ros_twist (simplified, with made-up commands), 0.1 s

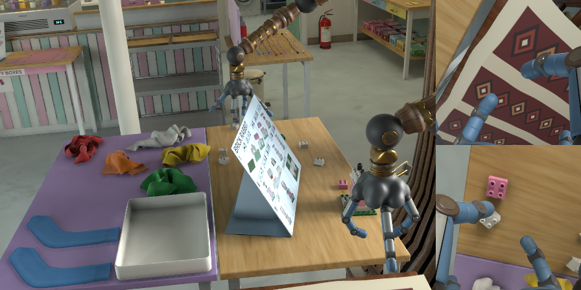R 687 -428 76, -1 1 -100, 45 89 1, 62, tips 0 -41 178, 146 0 158, 0 41 179, -146 0 158. L 452 706 158, 0 0 -100, -99 15 0, 53, tips 0 36 166, 146 0 158, 0 -36 166, -146 0 158. Base. Camera 858 1739 909, -2 -91 -41, -99 6 -8

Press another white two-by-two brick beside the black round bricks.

right_twist: {linear: {x: 0.073, y: -0.095, z: -0.049}, angular: {x: 0.02, y: -0.01, z: -0.23}}
right_gripper: {position: 0.062}
right_thumb: {thumb_x: 0.000, thumb_y: 0.000, thumb_z: 0.000}
right_index: {index_x: 0.000, index_y: 0.000, index_z: 0.000}
right_middle: {middle_x: 0.000, middle_y: 0.000, middle_z: 0.000}
right_ring: {ring_x: 0.000, ring_y: 0.000, ring_z: 0.000}
left_twist: {linear: {x: 0.000, y: 0.000, z: 0.000}, angular: {x: 0.00, y: 0.00, z: 0.00}}
left_gripper: {position: 0.053}
left_thumb: {thumb_x: 0.000, thumb_y: 0.000, thumb_z: 0.000}
left_index: {index_x: 0.000, index_y: 0.000, index_z: 0.000}
left_middle: {middle_x: 0.000, middle_y: 0.000, middle_z: 0.000}
left_ring: {ring_x: 0.000, ring_y: 0.000, ring_z: 0.000}
cmd_vel: {linear: {x: 0.000, y: 0.000}, angular: {z: 0.00}}
